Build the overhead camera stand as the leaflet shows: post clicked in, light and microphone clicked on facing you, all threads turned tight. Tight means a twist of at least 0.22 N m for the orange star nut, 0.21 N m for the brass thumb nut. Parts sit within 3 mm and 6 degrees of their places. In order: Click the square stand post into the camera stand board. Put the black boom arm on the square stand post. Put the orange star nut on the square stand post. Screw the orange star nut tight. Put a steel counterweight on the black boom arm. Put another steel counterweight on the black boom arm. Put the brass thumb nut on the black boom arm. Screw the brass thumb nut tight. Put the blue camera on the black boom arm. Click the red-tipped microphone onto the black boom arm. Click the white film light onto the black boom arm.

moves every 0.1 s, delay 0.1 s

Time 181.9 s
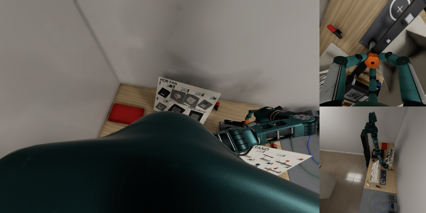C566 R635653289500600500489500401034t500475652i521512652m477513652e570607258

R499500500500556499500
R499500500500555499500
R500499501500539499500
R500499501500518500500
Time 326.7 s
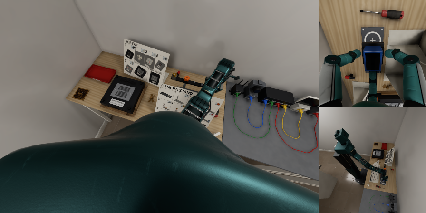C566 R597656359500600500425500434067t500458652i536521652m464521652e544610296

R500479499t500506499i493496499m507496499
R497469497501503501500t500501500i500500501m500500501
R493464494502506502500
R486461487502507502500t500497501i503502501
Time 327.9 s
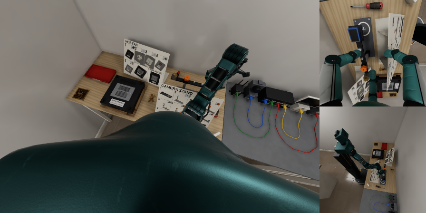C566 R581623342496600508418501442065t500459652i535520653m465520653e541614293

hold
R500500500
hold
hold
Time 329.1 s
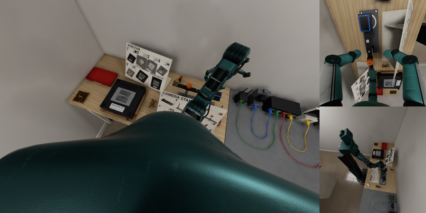C566 R579621341495600508418500442065t500459652i535520653m465520653e541614290

B565501522
B565501523
R499499499 B560501521
B553501519
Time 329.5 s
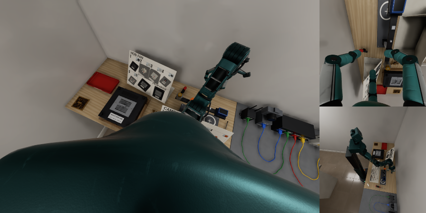C566 R579621340495600508419500442065t500459652i535520653m465520653e541614289

B542501515
B530501510
B517500504
hold
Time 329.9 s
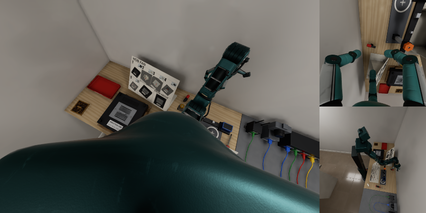C566 R579621340495600507419500442065t500459652i535520653m465520653e541614290

hold
hold
hold
hold
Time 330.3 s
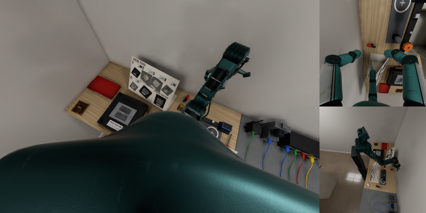C565 R579620341495600508418500442065t500459652i535520653m465520653e541614294

hold
hold
hold
hold
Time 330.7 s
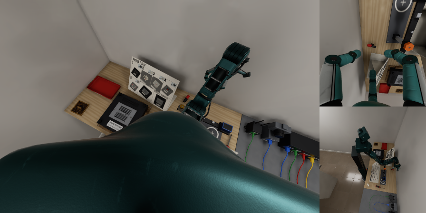C566 R579621340495600507419500442065t500459652i535520653m465520653e541614292

hold
R504501499503507502500
R509503498506514504500
R515505495510521507500
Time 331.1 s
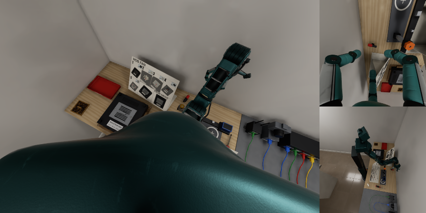C566 R580621340494599511415500447065t500459652i535520653m465520653e542614292

R519505493512525509500
R522506491514530511500
R523507491515533513500
R523509492515534516500
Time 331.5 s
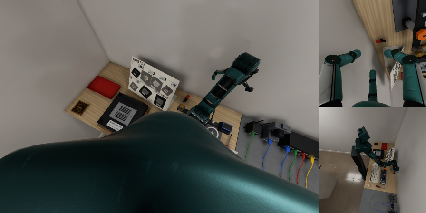C566 R588623338488594532402493483065t500459652i535520653m465520653e545616287

R523509492515533518500
R523509492515533519500
R523509491514533520500
R522509491514532521500
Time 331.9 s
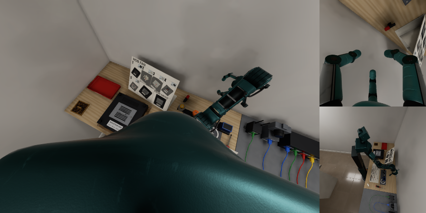C566 R597627335487581558409467525065t500459652i535520653m464520653e549619279

R520509492514531522500
R519509493514530524500
R519509493514529525500
R518509493514528526500
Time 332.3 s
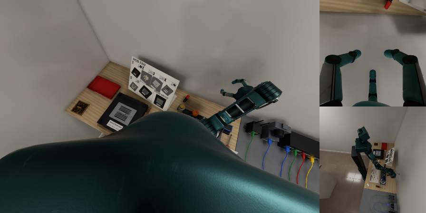C566 R606630333493563577443434549065t500459652i535520653m464520653e552620272

R516508494514527527500
R515508494513527528500
R513508495513526529500
R511508496512525530500
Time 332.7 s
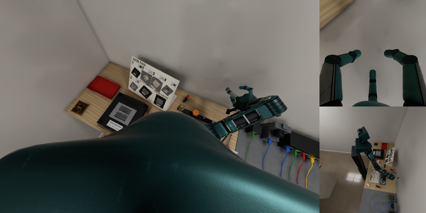C566 R613633331504546589493412546065t500459652i535520653m464520653e554620266

R510507497512524531500
R508507498511523532500
R506507499509523532500
R503506502507522533500
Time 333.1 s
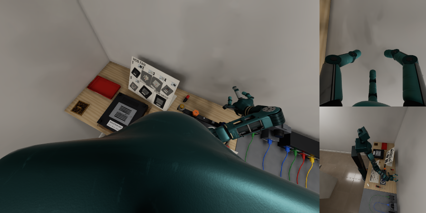C566 R617636330517535592546415524065t500459652i535520653m464520653e555621261

R501506504505521534500
R497507507502520535500
R493508510499520536500
R488510512495519536500
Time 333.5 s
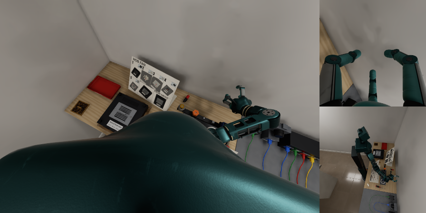C566 R617639332526542587585448500065t500459652i535520653m464520653e556621261

R483512512491518535500
R475515512486517534500
R468520512483515533500
R459526511479513530500
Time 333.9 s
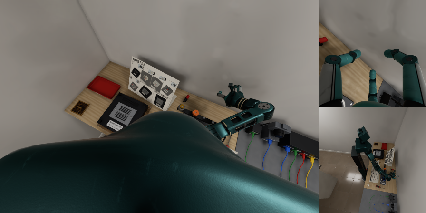C566 R608645336520566572598493479065t500459652i535520653m464520653e555620265

R452532510477511527500
R448536512476509521500
R449539514477507515500
R452541519479507510500
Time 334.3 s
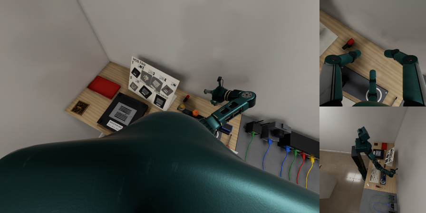C566 R588659341502589545591517463066t500459652i535520653m464520653e549622272

R456542523482509506500
R460542526485511504500
R464541525488512502500
R469537522491511500500
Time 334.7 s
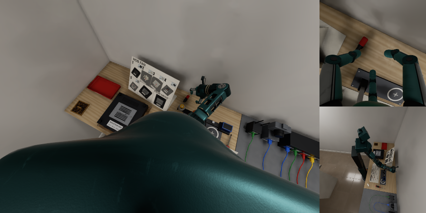C566 R570677349498598521584513447066t500459652i535520653m464520653e541623280

R473533517493509498500
R479527511495506498500
R484520506497503498500
R492511502
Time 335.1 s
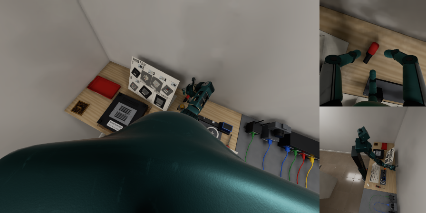C566 R560690355501599510577506436066t500459652i535520653m464520653e535623285

hold
R501500500
hold
R500501500
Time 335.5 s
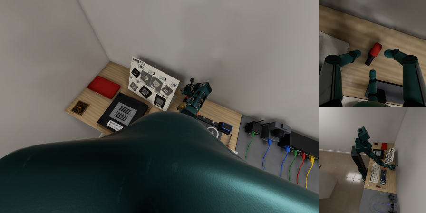C566 R558692356502599510577505436066t500459652i535520653m464520653e533624286

R500508500
R500516500500500501500
R501518501
R501516501
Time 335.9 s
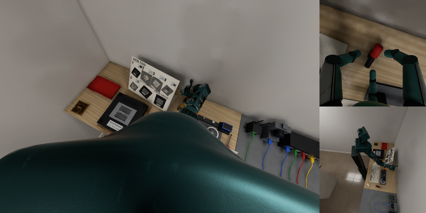C566 R559696356501599510577505436066t500459652i535520653m464520653e534623287

R501514500
R500513499
R499510499
R500507500
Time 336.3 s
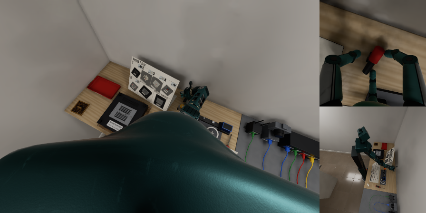C566 R559702356501599510577505436066t500459652i535520653m464520653e536620289

R500504500
hold
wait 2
Rt500505500i495497500m505497500
hold
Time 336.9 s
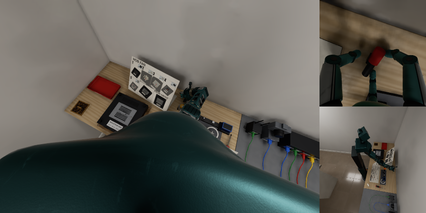C566 R559704356501599510577506436066t500459652i535520653m464520653e536619290

Rt500505500i495497500m505497500
Rt500505500i495497500m505497500
Rt500505500i495497500m505497500
Rt500505500i495497500m505497500
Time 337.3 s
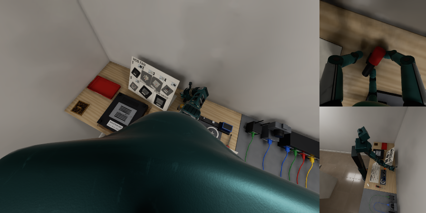C566 R559704356501599510577505436053t500465652i530517653m470517653e536619290

Rt500505500i495497500m505497500
Rt500505500i495497500m505497500
Rt500505500i495497500m505497500
Rt500505500i495497500m505497500
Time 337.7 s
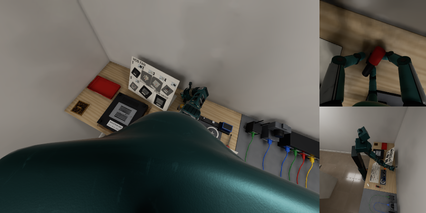C566 R559704356501599510577505436039t500471652i524514653m476514653e536619290

Rt500505500i495497500m505497500
Rt500505500i495497499m505497499
Rt500505500i495497499m505497499
Rt500501500i497499499m502499499
